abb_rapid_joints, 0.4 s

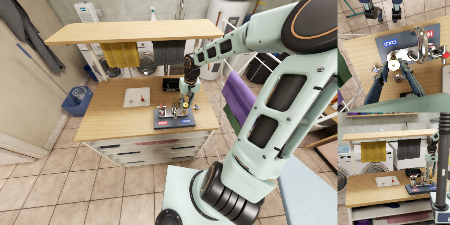R joints 25 30 48 111 -28 51 -158, 462 109 119, 0 0 -100, -28 96 0, 34. Torso joints 367. Camera -7 146 645, 60 9 -80, 15 -99 0
MoveAbsJ [24.7,29.9,48.3,111.1,-28.2,51.4,-158.4], vmax, fine, tool0;
g_MoveTo 34.2;
Set_torso [367.0];

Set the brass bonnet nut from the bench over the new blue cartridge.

MoveAbsJ [24.0,30.8,47.5,111.6,-29.2,50.2,-157.7], vmax, fine, tool0;
g_MoveTo 0.0;
